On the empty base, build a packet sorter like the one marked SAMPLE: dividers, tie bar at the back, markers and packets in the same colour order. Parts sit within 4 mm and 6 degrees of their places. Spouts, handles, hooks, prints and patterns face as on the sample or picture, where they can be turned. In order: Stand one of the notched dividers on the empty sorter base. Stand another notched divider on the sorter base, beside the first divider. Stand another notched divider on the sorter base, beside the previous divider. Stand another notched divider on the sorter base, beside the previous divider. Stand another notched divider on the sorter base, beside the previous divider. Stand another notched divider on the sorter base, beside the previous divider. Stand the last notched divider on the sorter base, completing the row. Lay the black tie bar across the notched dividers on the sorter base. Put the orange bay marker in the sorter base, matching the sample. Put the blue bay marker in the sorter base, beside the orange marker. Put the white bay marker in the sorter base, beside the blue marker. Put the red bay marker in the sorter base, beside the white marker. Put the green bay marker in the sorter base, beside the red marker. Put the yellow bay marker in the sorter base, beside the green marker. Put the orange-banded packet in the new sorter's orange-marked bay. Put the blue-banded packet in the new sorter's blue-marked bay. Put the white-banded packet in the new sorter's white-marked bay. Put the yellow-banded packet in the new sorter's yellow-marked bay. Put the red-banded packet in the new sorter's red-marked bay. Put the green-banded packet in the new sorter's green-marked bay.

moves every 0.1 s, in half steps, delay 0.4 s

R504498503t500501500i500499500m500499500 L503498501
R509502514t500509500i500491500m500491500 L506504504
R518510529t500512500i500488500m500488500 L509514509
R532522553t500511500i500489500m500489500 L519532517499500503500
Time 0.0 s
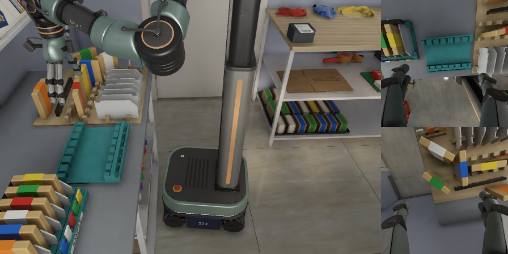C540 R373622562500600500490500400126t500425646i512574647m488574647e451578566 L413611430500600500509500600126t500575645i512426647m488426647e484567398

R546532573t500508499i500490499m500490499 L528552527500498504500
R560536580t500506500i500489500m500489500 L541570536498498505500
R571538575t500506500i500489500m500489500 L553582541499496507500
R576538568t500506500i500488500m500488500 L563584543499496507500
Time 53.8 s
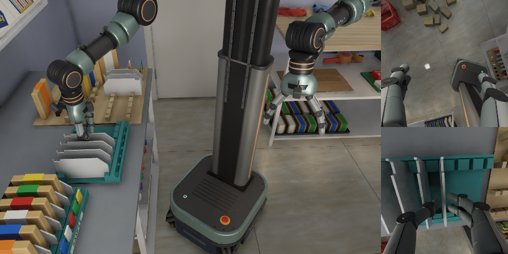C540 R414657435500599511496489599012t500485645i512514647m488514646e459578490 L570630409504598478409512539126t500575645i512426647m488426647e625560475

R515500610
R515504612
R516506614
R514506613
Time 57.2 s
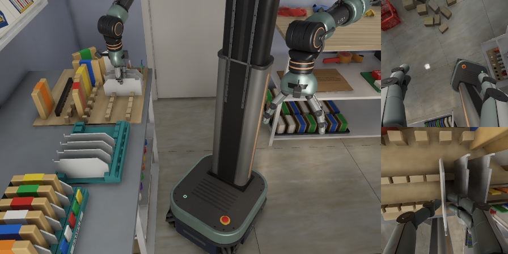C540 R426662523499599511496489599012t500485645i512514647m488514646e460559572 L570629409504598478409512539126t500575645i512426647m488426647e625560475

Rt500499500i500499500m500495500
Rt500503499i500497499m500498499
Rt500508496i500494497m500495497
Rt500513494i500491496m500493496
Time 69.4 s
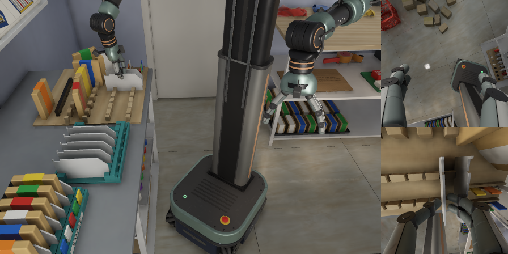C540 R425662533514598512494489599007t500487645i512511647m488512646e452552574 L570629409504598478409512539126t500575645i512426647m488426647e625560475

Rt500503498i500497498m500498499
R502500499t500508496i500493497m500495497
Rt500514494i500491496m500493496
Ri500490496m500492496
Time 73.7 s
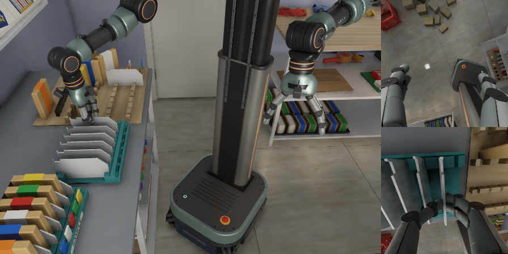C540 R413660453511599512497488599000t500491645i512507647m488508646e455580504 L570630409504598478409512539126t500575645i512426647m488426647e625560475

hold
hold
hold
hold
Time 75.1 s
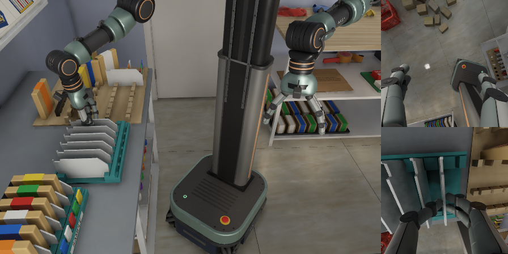C540 R413661454512599512497489599006t500488645i512510647m488511646e454580504 L570630409504598478409512539126t500575645i512426647m488426647e625560475

hold
Rt500499500
hold
hold
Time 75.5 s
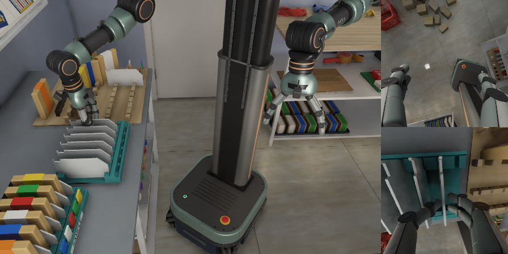C540 R413661454512599512497489599011t500486646i512514647m488513646e455580505 L570630409504598478409512539126t500575645i512426647m488426647e625560475

hold
hold
hold
R501474502
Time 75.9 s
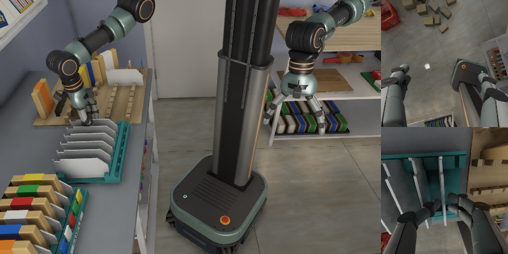C540 R413661454512599512497489599012t500485646i512514647m488514646e455580505 L570630409504598478409512539126t500575645i512426647m488426647e625560475

R501450506
R503438521
R506444541
R510466573
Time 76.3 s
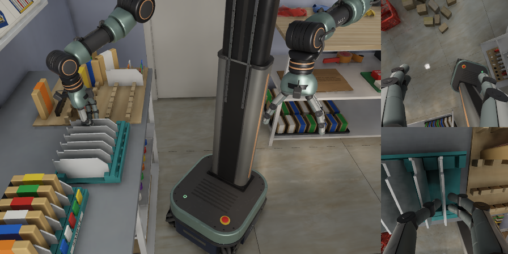C540 R413660454512599512497488599012t500485646i512514647m488514646e455580505 L570630409504598478409512539126t500575645i512426647m488426647e625560475

R511486599
R515500610
R515504615499498498500
R515506615
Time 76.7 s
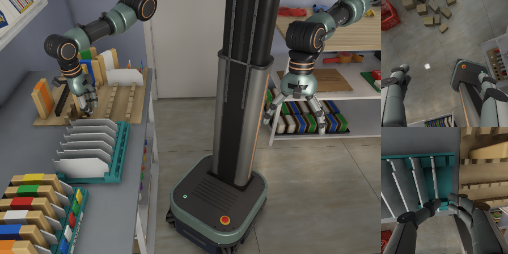C540 R413649462512599512497489599012t500485646i512514647m488514646e456581517 L570630409504598478409512539126t500575645i512426647m488426647e625560475

R514506613
R515506615
R516504614501500497500
R515504612
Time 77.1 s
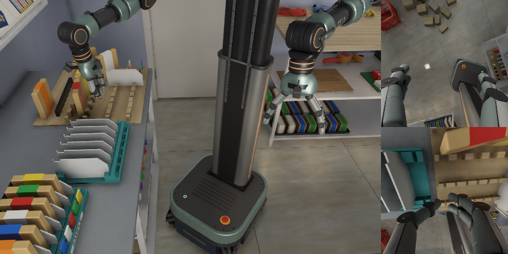C540 R417650488512599511496489599012t500485646i512514647m488514646e455576541 L570630409504598478409512539126t500575645i512426647m488426647e625560475

R515506615
R515506615500498500500
R515504612
R515506610
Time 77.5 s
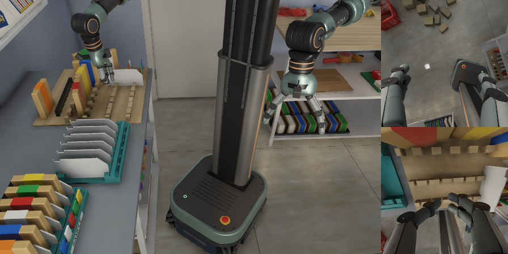C540 R420651508513598512495489599012t500485646i512514647m488514646e450562563 L570629409504598478409512539126t500575645i512426647m488426647e625560475

R513508602
R509514575
R506520546
R504514518
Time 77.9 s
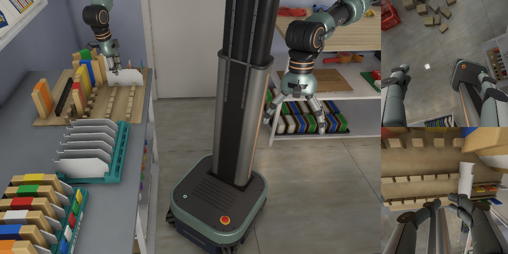C540 R423653534513598512494489599012t500485646i512514647m488514646e443542577 L570629409504598478409512539126t500575645i512426647m488426647e625560475

R503504505
hold
hold
hold
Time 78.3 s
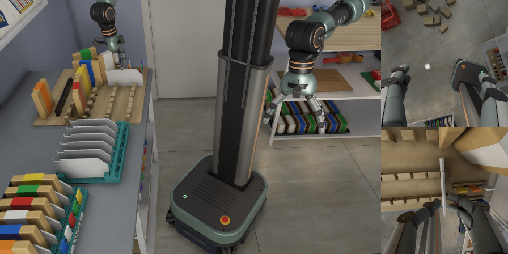C540 R424656543513598512494489599012t500485646i512514647m488514646e443538579 L570629409504597478409512539126t500575645i512426647m488426647e625560475

hold
R501498497
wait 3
R499510498
R502522499
R502528499499500498500
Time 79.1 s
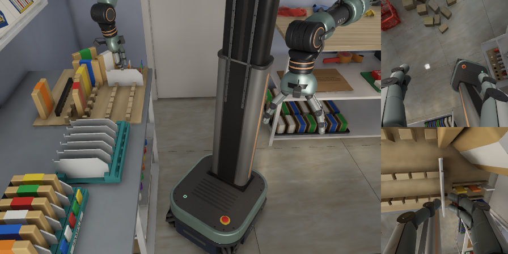C540 R424656542513598512494489599012t500485646i512514647m488514646e443538579 L570629409504598478409512539126t500575645i512426647m488426647e625560475

R502524499
R502514499
hold
hold
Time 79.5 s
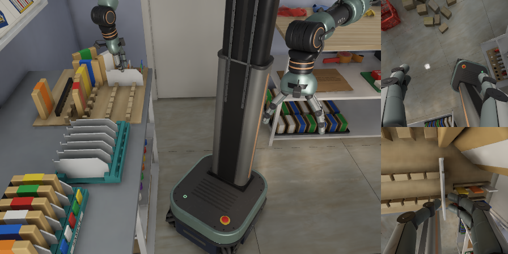C540 R424660542514598511494489599012t500485646i512514647m488514646e447543579 L570629409504598478409512539126t500575645i512426647m488426647e625560475

Rt500504500i500495500m500496500
Rt500505500i500494500m500495500
Rt500505500i500494500
Rt500505500i500494500m500495500
Rt500505500i500495499m500495500
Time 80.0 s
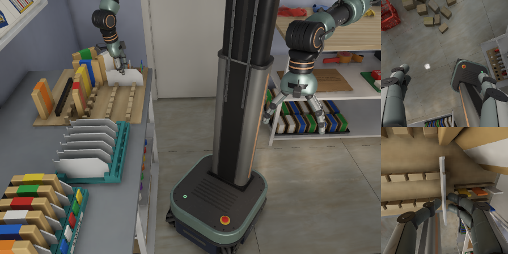C540 R424662542514598511494489599012t500485646i512514647m488514646e449545578 L570629409504598478409512539126t500575645i512426647m488426647e625560475

Rt500501500i500498499m500499500
Rt500506497i500495497m500497498
Rt500510494i500491496m500493496
Rt500514493i500489495m500490495
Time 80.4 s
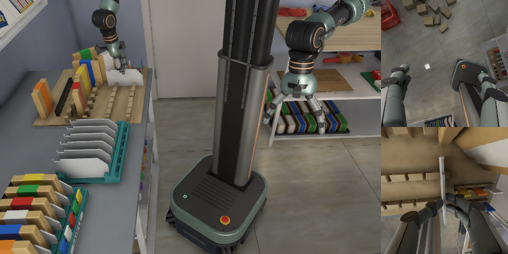C540 R424662542514598511494489599002t500490646i512508648m488509647e449545578 L570629409504598478409512539126t500575645i512426647m488426647e625560475

R499494498t500513494
R499474498i500489495
R501452497
R505436487
R510434471
